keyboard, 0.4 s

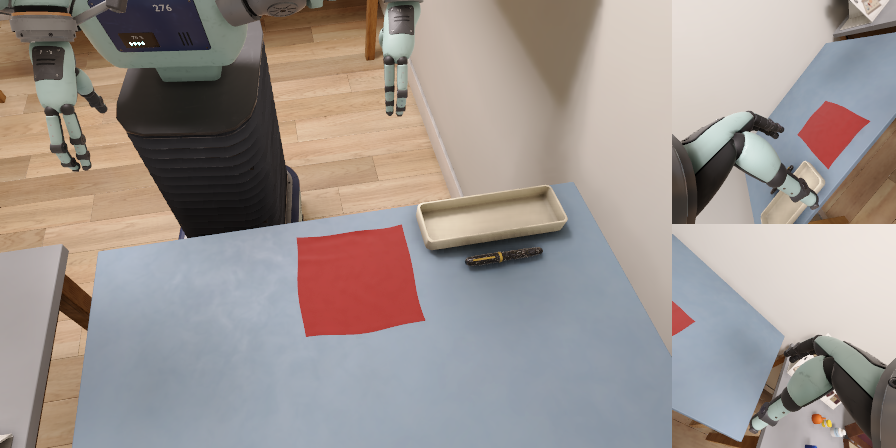R -327 436 425, 0 100 0, 2 0 -100, 81, tips 13 -10 103, 18 89 104, 3 90 105. L 73 476 554, 0 100 0, -2 0 100, 81, tips 13 10 103, 18 -89 104, 3 -90 105. Base. Camera 766, -2 84 54, 100 2 0

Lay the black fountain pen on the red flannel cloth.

R> a1 r1 w3 L> a1 r1 w3 B 13 2 1.3
